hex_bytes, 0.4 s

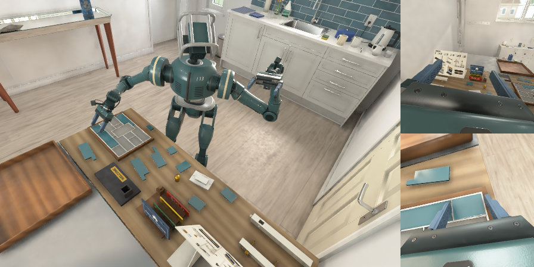R -539 899 909, -46 74 -49, -73 0 68, 78. L 323 481 795, -52 7 -85, -83 18 52, 110. Base. Camera 936, 7 70 71, 100 -9 0

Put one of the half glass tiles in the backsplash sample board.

8817D57AE8647FF794663800800800800800800000800800800
